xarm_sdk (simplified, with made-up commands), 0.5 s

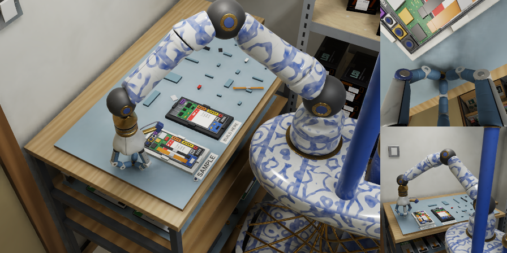R 511 260 24, -1 0 -100, -33 94 0, 12, tips 0 -15 132, 12 7 132, -12 6 132. Base. Camera -15 966 1120, 29 -61 -74, -91 -40 -3
arm.set_servo_cartesian([511.3, 260.5, 24.1, 179.8, -0.3, -160.8])
arm.set_gripper_position(71)
arm.move_thumb(0.0, -15.3, 132.3)
arm.move_index(11.7, 6.6, 132.3)
arm.move_middle(-11.5, 6.2, 132.4)
base.move(0.0, 0.0, 0.0)

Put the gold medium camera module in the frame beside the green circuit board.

arm.set_servo_cartesian([503.6, 190.6, 44.4, 179.8, -0.1, -168.5])
arm.set_gripper_position(50)
arm.move_thumb(0.0, -15.0, 132.2)
arm.move_index(9.7, 5.7, 131.2)
arm.move_middle(-9.6, 5.2, 131.4)
base.move(0.0, 0.1, 0.0)
